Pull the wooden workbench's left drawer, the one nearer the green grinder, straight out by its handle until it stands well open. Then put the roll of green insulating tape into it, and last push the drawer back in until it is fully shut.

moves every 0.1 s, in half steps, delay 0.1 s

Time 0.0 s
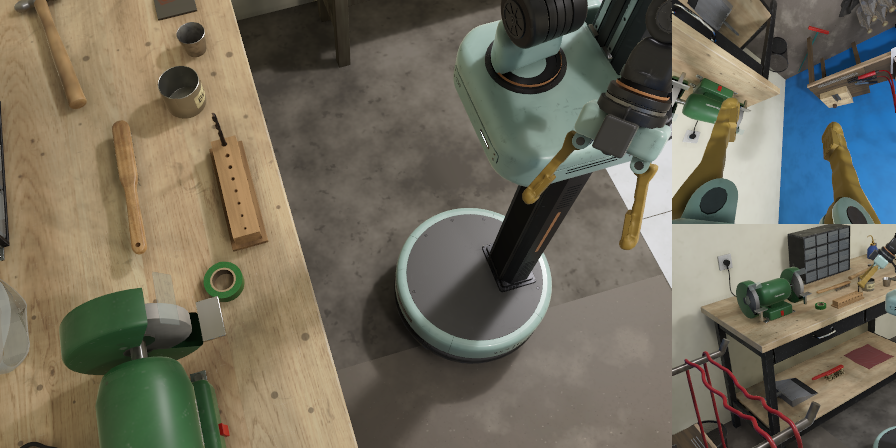C564 R560665329470577443581488442100e559605408

hold
R500506500
R500520500e500518500
R500536500e500536500
R500548500e500546500
R500550500e501544498
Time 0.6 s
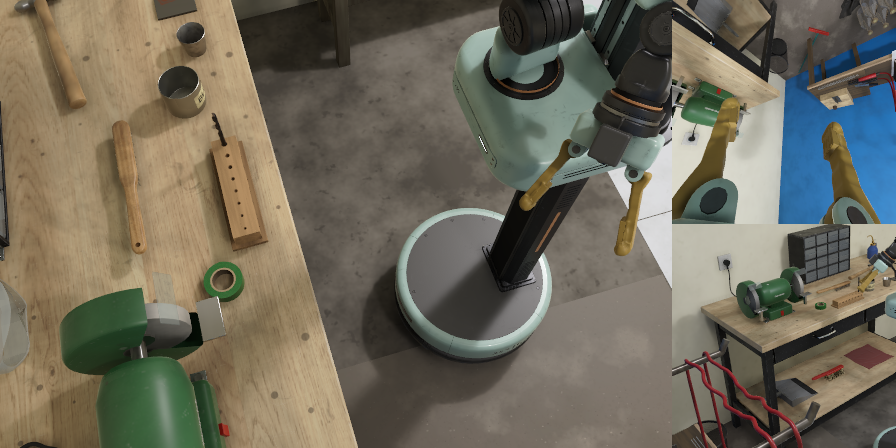C564 R560671329470577443581488442100e559608408

R499548502e500544500
R499538502e499544502
R500522500e499538504
R500508500
hold
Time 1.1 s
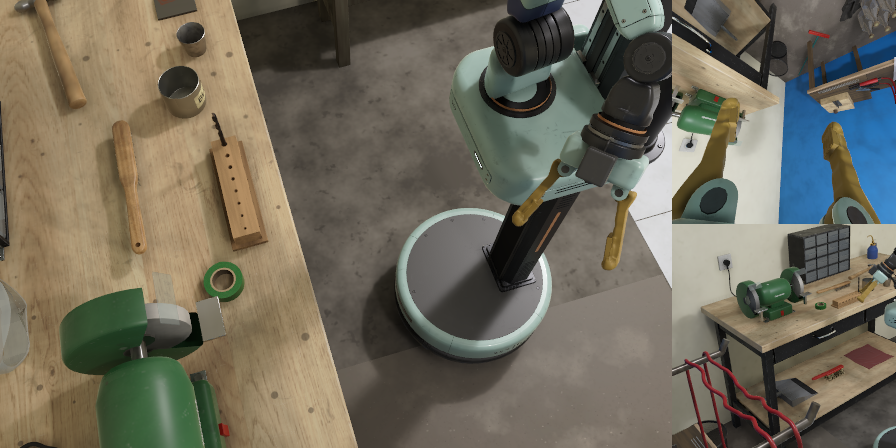C564 R560680329470577443581488442100e559620408

hold
hold
hold
R489512502502510501500
R476526505500520503494
R465538506501530506500
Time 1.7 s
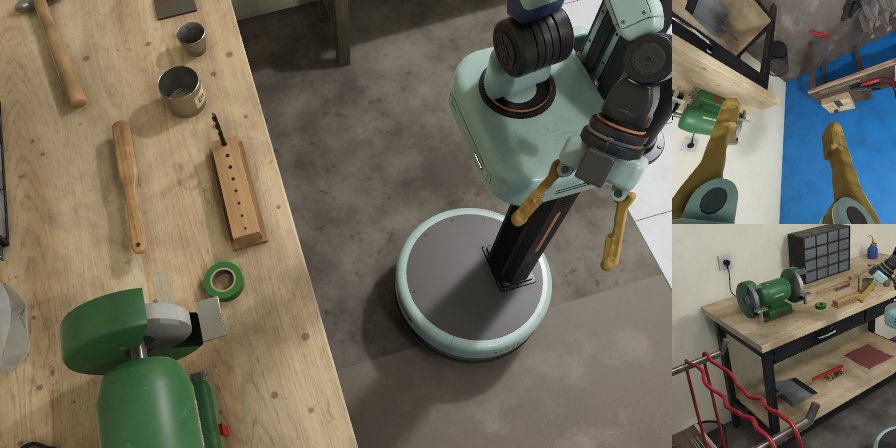C564 R559681329469577444579488440100e559620407

R458544509502534507490
R454548508501538508500
R451550508499538512485
R451552508498536513500
R450552510495536514496
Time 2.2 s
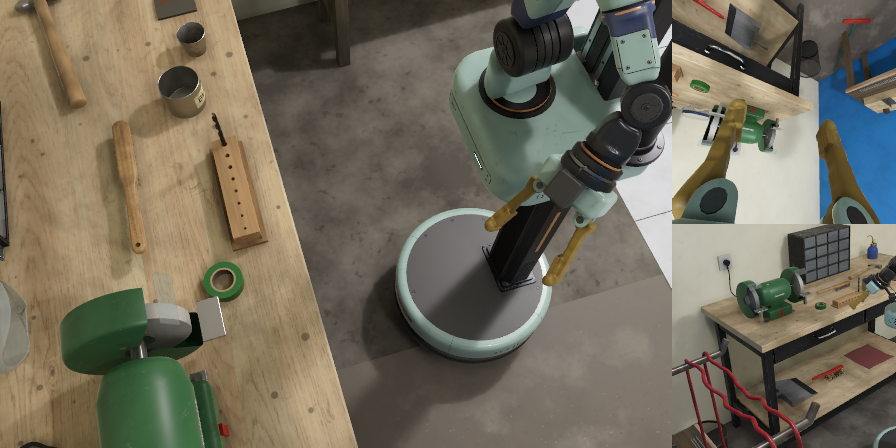C564 R550691331451575456561493421086e564621396

R450554510492536514500
R447556510491536516495
R446558509488534516500
R444558508484532515495
R443560509480530513500
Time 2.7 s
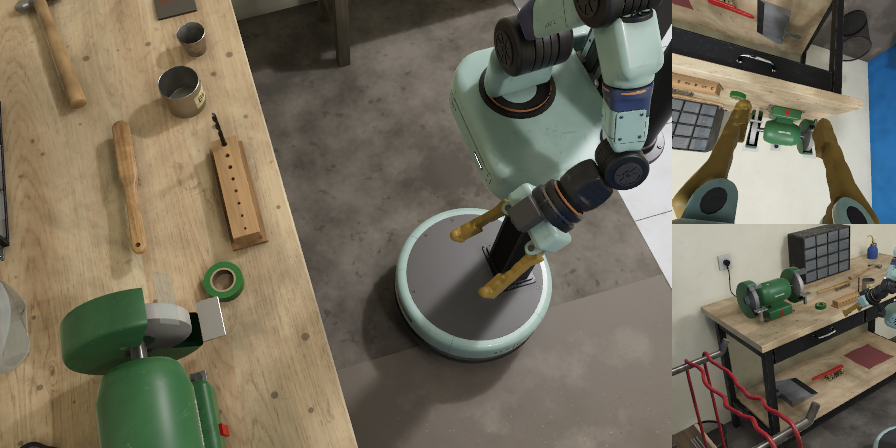C564 R535707333428564472530493405076e569628378

R444560511477530510495
R446560509473528510500
R448558509471524505495
R450556507468522503500
R452552507466522499497
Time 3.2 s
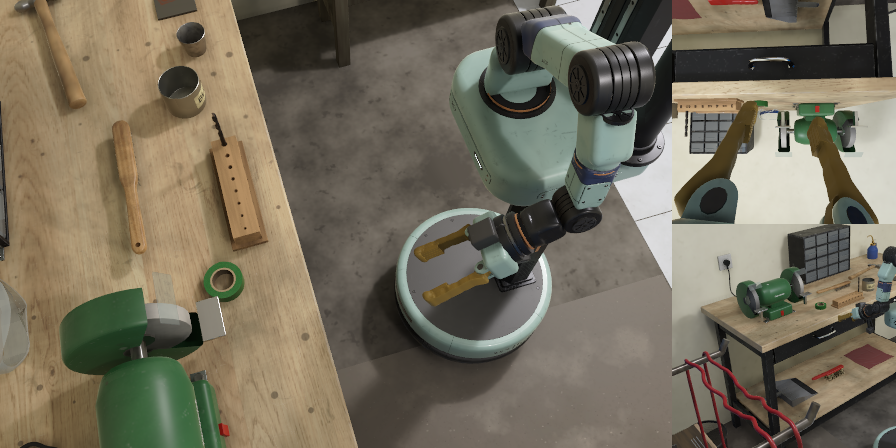C564 R520723336416551480507475404061e567643360

R456550505466522499500
R459546504465520496496
R461544505465518496500
R462542507464518495497
R464540505464518495500
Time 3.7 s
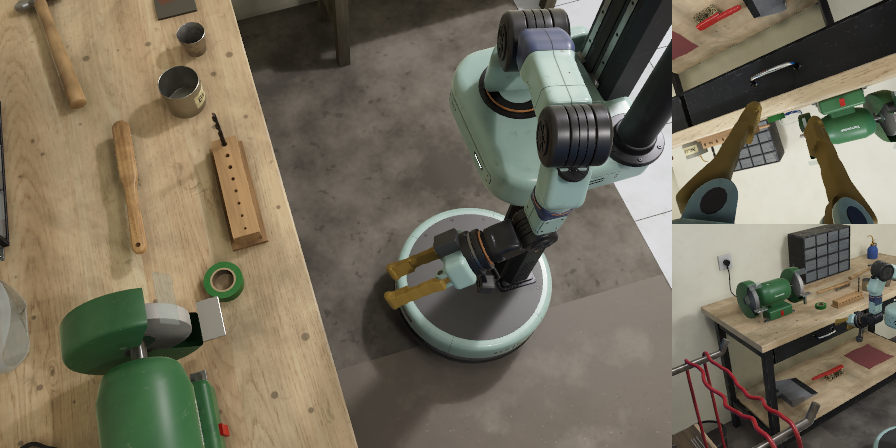C564 R510735337413547482491450414054e560658353

R466538505465516493497
R468538503465516493500
R469536504465516493497
R469536504465514493500
R469534504463514492500
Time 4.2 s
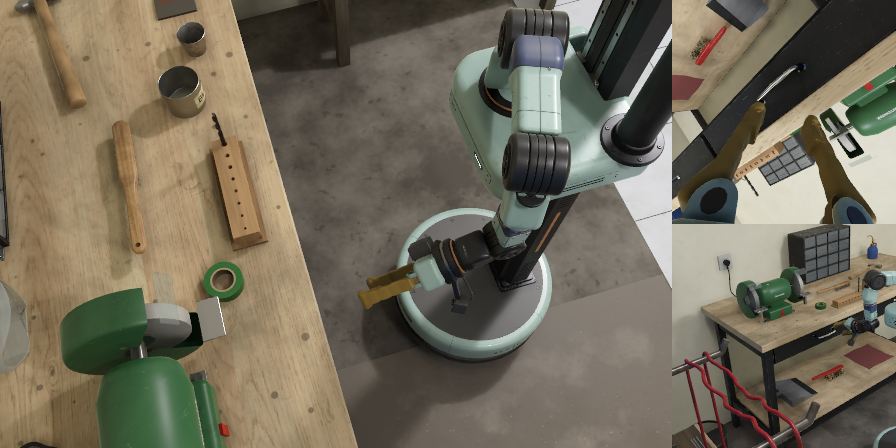C564 R500745338412544481477426437046e552669351

R471534505463514492500
R472532504465514493495
R472532504465514493500
R475530504465514493500
R478526503469510494500
